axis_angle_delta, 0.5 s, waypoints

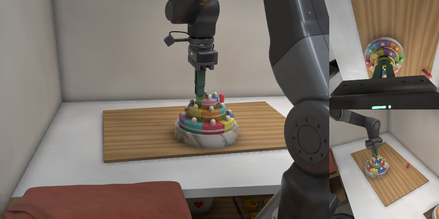R 481 -280 149, 0 0 -100, 71 -70 0, 10. Base. Camera -46 599 462, 56 -76 -34, -80 -59 0

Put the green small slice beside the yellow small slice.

position: -0.1 -0.1 -0.9; gripper: 3.0
base: -0.1 0.0 0.0
